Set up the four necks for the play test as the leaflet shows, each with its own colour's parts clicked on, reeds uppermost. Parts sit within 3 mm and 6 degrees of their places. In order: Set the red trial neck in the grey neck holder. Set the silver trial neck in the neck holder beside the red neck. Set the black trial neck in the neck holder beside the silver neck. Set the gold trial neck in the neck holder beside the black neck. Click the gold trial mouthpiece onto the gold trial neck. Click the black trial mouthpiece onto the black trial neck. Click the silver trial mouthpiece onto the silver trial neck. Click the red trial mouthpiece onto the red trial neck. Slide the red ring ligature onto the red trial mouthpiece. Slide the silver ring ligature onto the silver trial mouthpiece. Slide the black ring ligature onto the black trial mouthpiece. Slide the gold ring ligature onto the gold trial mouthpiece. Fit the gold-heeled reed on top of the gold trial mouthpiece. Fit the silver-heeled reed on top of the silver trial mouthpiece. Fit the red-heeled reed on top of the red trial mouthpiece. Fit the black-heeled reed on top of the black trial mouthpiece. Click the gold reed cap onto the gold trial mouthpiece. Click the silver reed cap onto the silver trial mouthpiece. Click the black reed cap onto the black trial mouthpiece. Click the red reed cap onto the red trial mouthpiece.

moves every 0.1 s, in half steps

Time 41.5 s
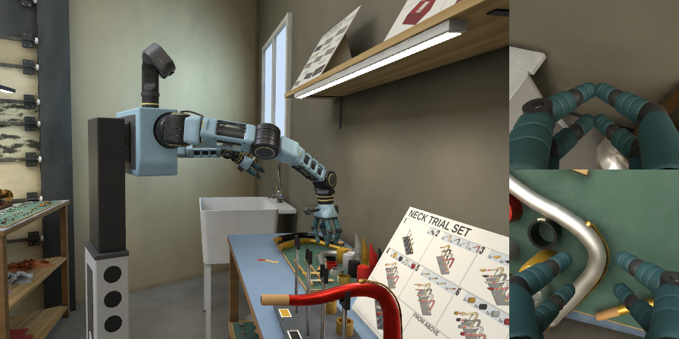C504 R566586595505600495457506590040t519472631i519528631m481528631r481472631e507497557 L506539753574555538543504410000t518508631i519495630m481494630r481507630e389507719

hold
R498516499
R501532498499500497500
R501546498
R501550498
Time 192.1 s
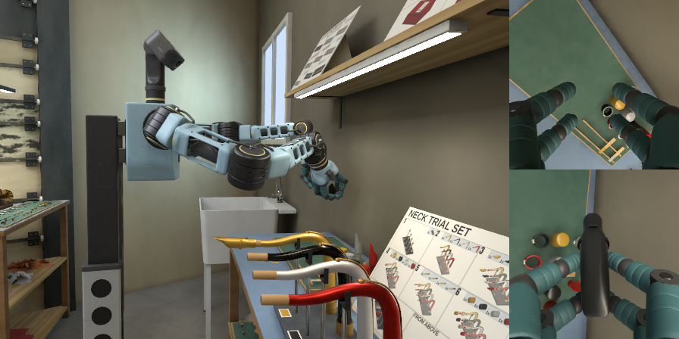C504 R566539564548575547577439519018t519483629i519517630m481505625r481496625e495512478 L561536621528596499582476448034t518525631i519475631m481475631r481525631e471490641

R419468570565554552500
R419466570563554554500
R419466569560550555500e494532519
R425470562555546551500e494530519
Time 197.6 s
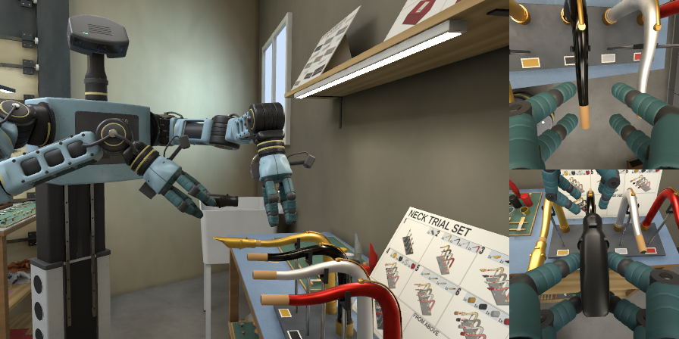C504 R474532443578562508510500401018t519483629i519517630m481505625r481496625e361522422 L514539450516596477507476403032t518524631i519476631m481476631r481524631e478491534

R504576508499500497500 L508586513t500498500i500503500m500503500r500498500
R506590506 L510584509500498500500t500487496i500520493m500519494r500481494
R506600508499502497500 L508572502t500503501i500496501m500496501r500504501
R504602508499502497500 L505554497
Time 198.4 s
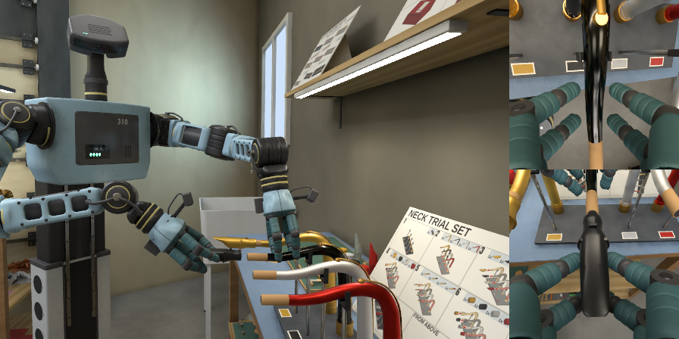C504 R476559444579561507509499400018t519483629i519517630m481505625r481496625e357533429 L516556450516596477508476403027t518522631i519479631m481478631r481522631e476499532

hold
hold
hold
Rt500531484i500453459
hold
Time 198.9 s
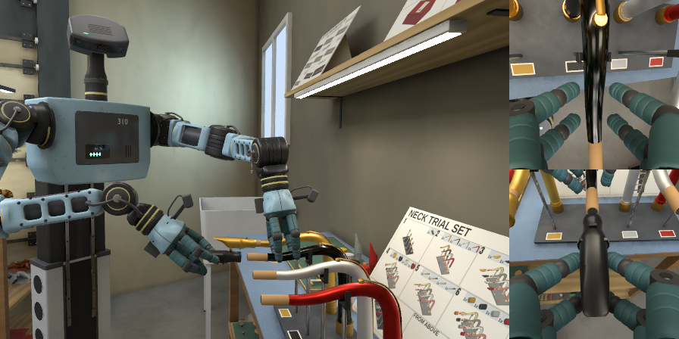C504 R476560444579561507509499400018t519483629i519517630m481505625r481496625e357532429 L517556450516596477508476403027t518522631i519479631m481478631r481522631e475499532

Lt500495500i500505500m500505500r500495500
L499498504499500502500
Lt500495500m500505500r500495500
Lt500495500i500505500m500505500r500495500
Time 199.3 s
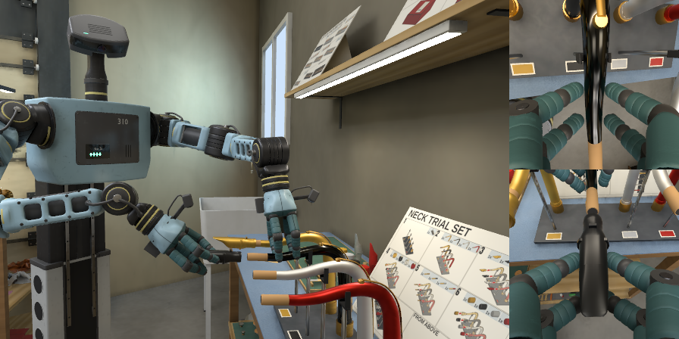C504 R476560445579561507509499400018t519482629i519517630m481505625r481496625e357532429 L517556450515596477508476403019t518517631i519483631m481482631r481518631e475498532

Lt500495500i500505500m500505500r500495500
Lt501500500i500500501m500505500r500495500
Lt500498499i500502499m500502499r500498499
Lt500486494i500521491m500520491r500481491
Lt500474486i500537476m500536477r500465477
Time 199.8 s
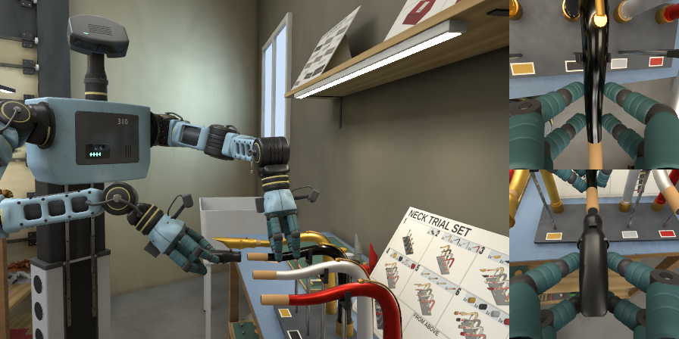C504 R476560445579561507509499400018t519482629i519517630m481505625r481496625e357532429 L517556450515596477508476403015t519515631i519484631m481485631r481514631e475498531

Lt500468480i500545464m500544465r500456465
hold
Li500544465r500458466
R499498502
R504498501500498500500
R510498501500496500500
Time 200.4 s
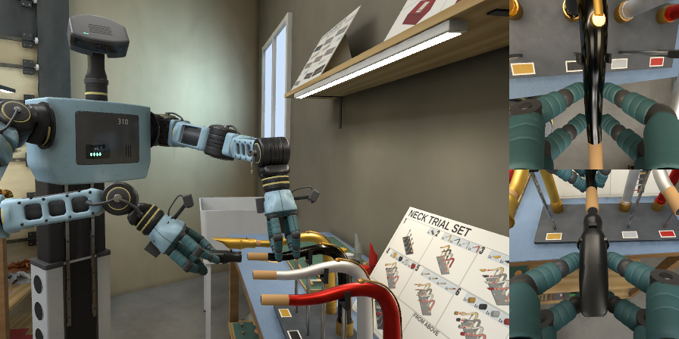C504 R476560445579561507509499400018t519482629i519517630m481505625r481496625e357532429 L517556450515596477508476403012t519513630i519485631m481487630r481513630e475498531

R513496500
R513496500
R512498502
R511500504
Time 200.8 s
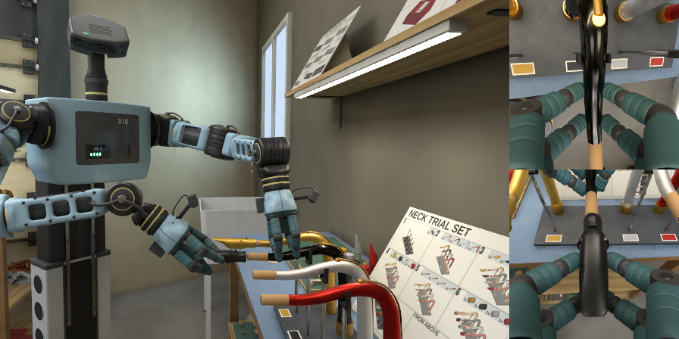C504 R479560444579561508511499401018t519482629i519517630m481505625r481496625e360532429 L517556450515596478508476403012t519513630i519485631m481487630r481513630e475498531

R513498506 L494496504
R510498503
R505498504
hold
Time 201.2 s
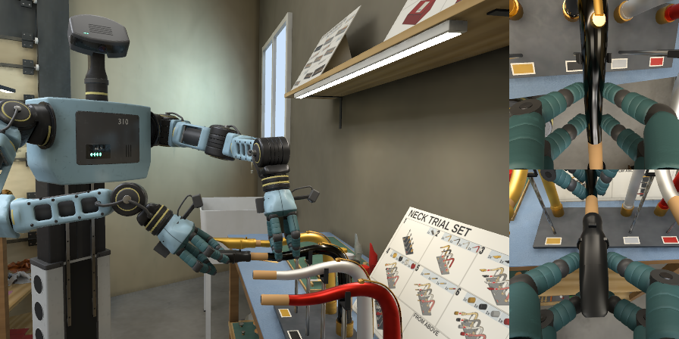C504 R481560445579561508511499401018t519482629i519517630m481505625r481496625e362532430 L517556450515596477508476403012t519513630i519486631m481487630r481513630e475498532

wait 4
R497498501
hold
hold
hold
R502500501 L494498504
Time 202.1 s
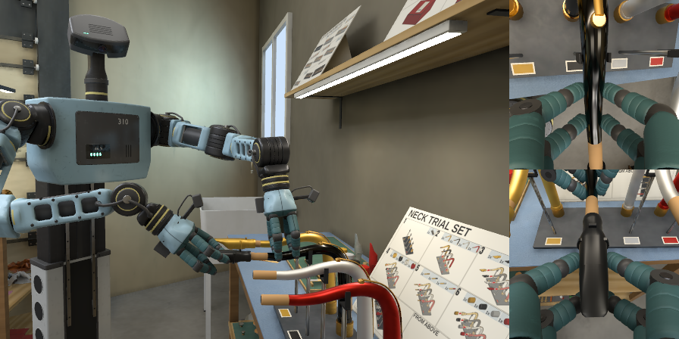C504 R481560445579561508511499401018t519482629i519517630m481505625r481496625e362532430 L517556450515596478508476403012t519513630i519486631m481487630r481513630e475498532

R508500502 L492498504
R513500504
R516500503 L491498503
R520500504 L489498503t500471482r500458467
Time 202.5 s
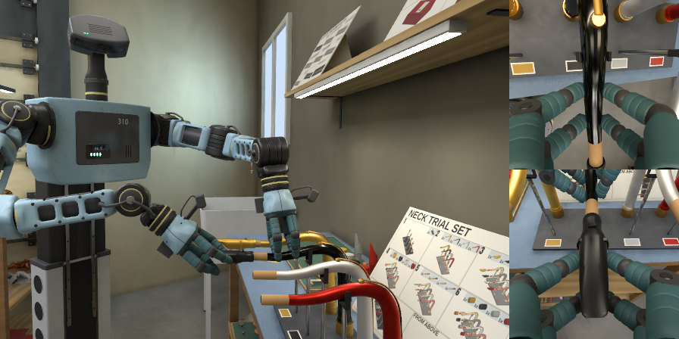C504 R483560445579561508511499401018t519482629i519517630m481505625r481496625e364533430 L516556450515596477508476403012t519513630i519485631m481487630r481513630e475499532

R523500505 L487498502
R522498505 L486498504
R520498504 L484498503
R522498505 L483498501
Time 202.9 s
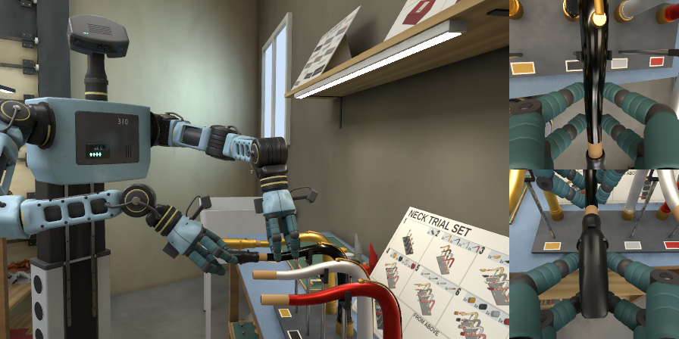C504 R486561445579561509511499401018t518482629i519516630m481505625r481496625e366533431 L516556450516596477508476403012t519513630i519486631m481487630r481513630e476499533

R517498506
R515498505 L482498503
R518498504t500533481i500454464 L480498502t500470481i500543466r500458466
hold
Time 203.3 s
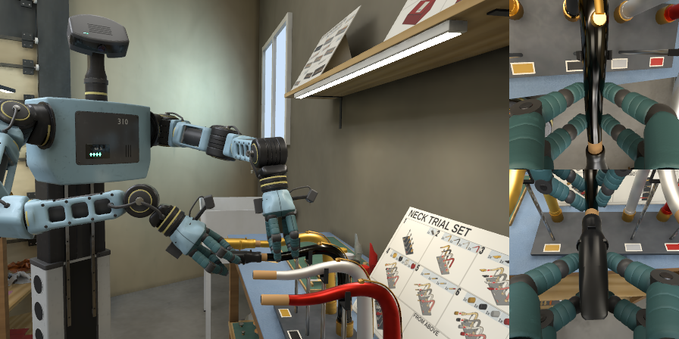C504 R487561445579561509511499401018t518482629i519516630m481505625r481496625e368533432 L516556450516596478508476403012t519514630i519486631m481487630r481513630e476499533

hold
hold
R505498504500500500500t501518493i500473486m500482489r500518489 L491498503t500483493i500526487m500525487r500475487
R497498503t501500500i500499500m500501500r500501500 L499496504t499500500i500499500m500499500r500499500
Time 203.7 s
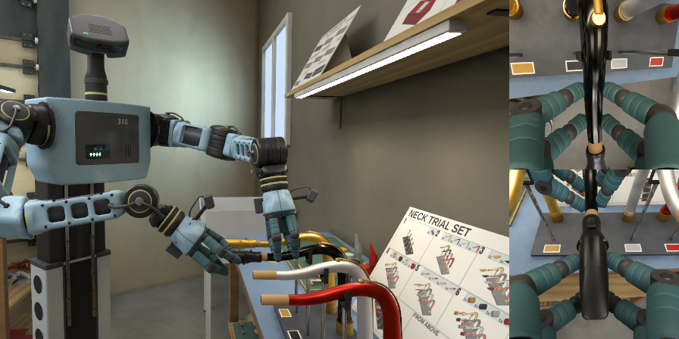C504 R487560445579560509511499401018t517482629i519517630m481506625r481496625e367533432 L516556450516596477508476403012t519514630i519485631m481487630r481513630e476499533

R497498503t500498500i500502500m500502500r500498500 L501496504t500502500i500498500m500498500r500502500
R493498502t500496500i500504500m500504500r500496500 L500494506t500504500i500496500m500496500r500504500
R475498498t500494501i500505500m500510502r500489502 L497472510t500507500i500494500m500493500r500507500
R449496494t500492501i500507500m500513503r500485504 L491444514t500508500i500494500m500492500r500508500
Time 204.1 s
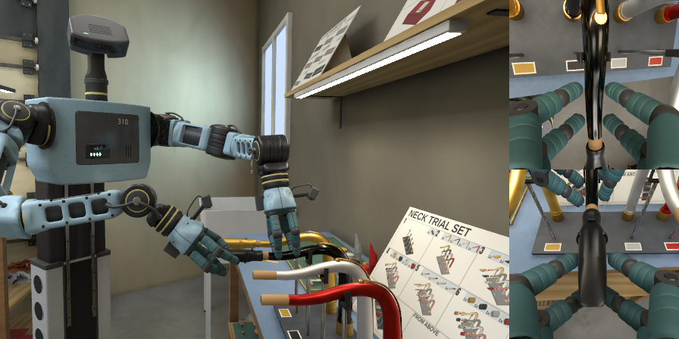C504 R485560445579560509511499401029t518477630i519522630m481512627r481489626e366533431 L517554450515596477508476403023t519520631i519480631m481481631r481519631e476498533

R423494492t501495501i500505500m500513504r500485504 L483412522t500505500m500494500r500506500
R407490489498498499500i500504501m500511504r500488504e417478471 L470398528i500498500m500497500r500503500
R407476483491496501500m500508502r500492502 L445412545
R415462471482490503500m500505501r500495501 L420438565
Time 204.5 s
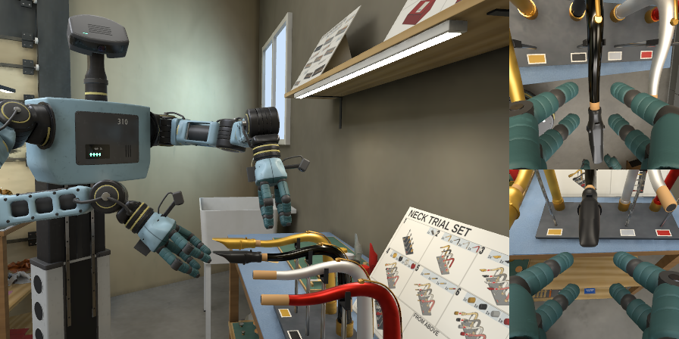C504 R470558442579561508512497401038t519473630i519527631m481525631r481476631e353530427 L510538455516596477508475403030t519523630i519477631m481477631r481523631e482493540

R424452448464482507500 L395468584t500500501
R430450425446472512500r500498500 L384486593
R431452406430464515500 L386494592
R433454394423458517500t500500501 L399496579
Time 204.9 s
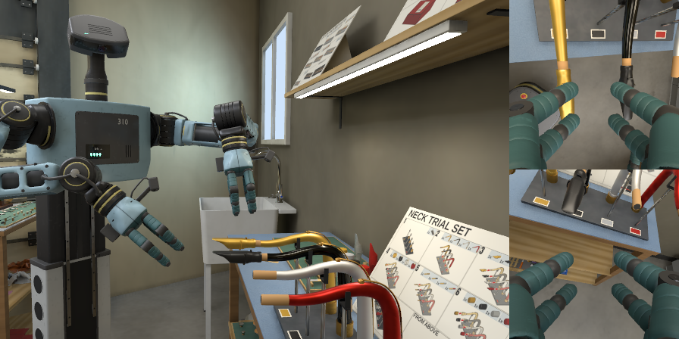C504 R458550429574567500529467410038t519473631i519527631m481526631r481474631e342518421 L492535470516596476508475404030t519523631i519477631m481477631r481523631e489494557

R436458387422456521500 L432498554
R443460383421454523500m500501500
R449460383424454528500 L489502509
R454460382425452531500
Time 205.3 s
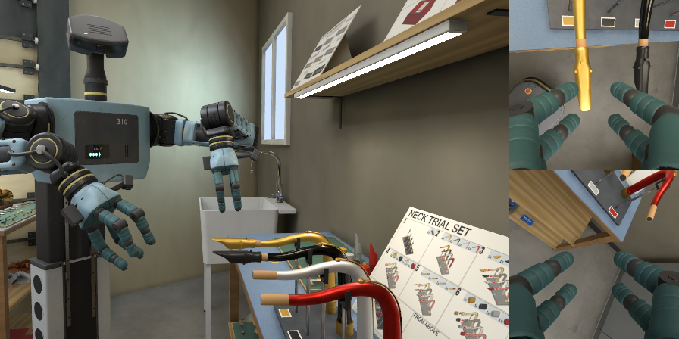C504 R449544411567573488553441440038t519473631i519527631m481527631r481473631e335507418 L485535474516596477508475403030t519523631i519477631m481477631r481523631e490495562

R458458383426452533500
R461458385428450536500
R465456386431448539500
R470456385434448542500
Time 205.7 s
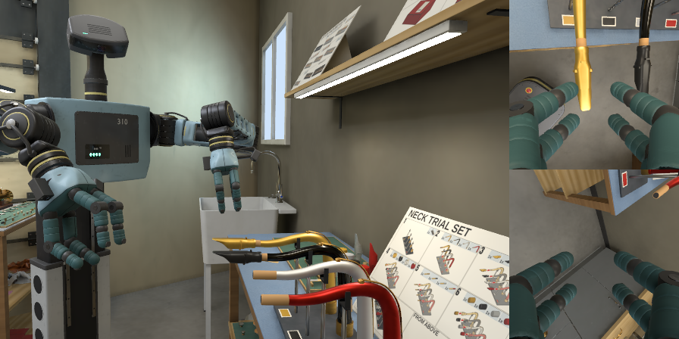C504 R442537390558578474577438487038t519473631i519527631m481527631r481473631e335502416 L485535474515596477508476403030t519523631i519477631m481477631r481523631e490495561

R476456385437448545500
R484458388439446547500
R493462393442446551500
R503466398446446552500
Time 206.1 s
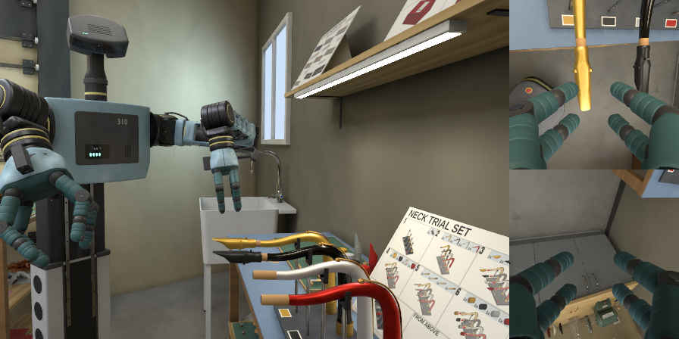C504 R438530367545581461588469537038t519473631i519527631m481527631r481473631e341500415 L485535474515596477508476403030t519523631i519477631m481477631r481523631e490495561

R512472411453450548500e575484490
R517478428463458543500
R512486456476472528500
R508492482487486515500
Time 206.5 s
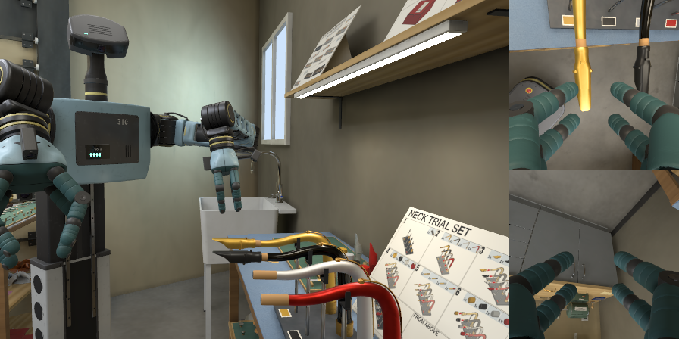C504 R440527355536582455580498560038t519473631i519527631m481527631r481473631e352497413 L485535474515596477508476403030t519523631i519477631m481477631r481523631e490495561

hold
hold
R499498504
hold
hold
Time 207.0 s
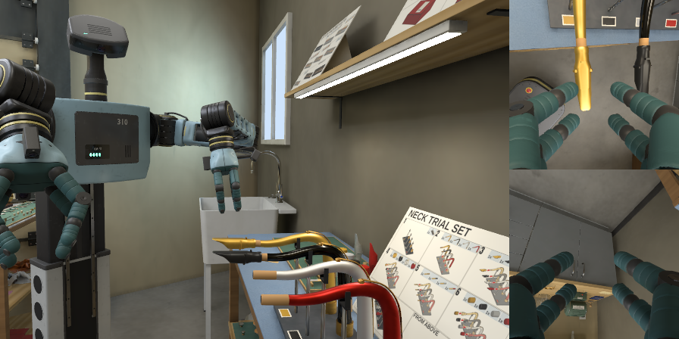C504 R440526354536581454579500561038t519473631i519527631m481527631r481473631e353497413 L485535474515596477508476403030t519523631i519477631m481477631r481523631e490495561

R501500503 L501500503
hold
R501498504
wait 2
B500501502
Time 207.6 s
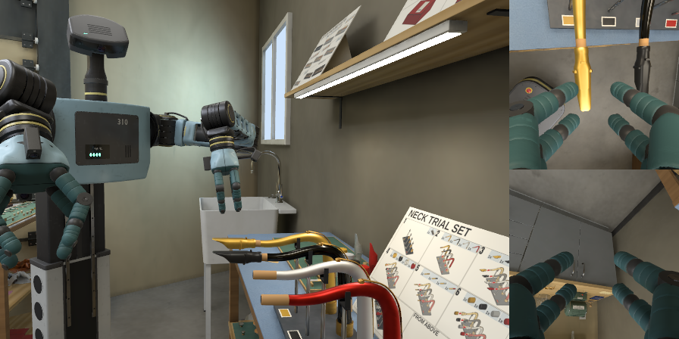C504 R441527354536581454579500561038t519473631i519527631m481527631r481473631e354497413 L485535474515596477508476403030t519523631i519477631m481477631r481523631e490495561

B501504508
B501509518
L503500505 B501514528
B502519537
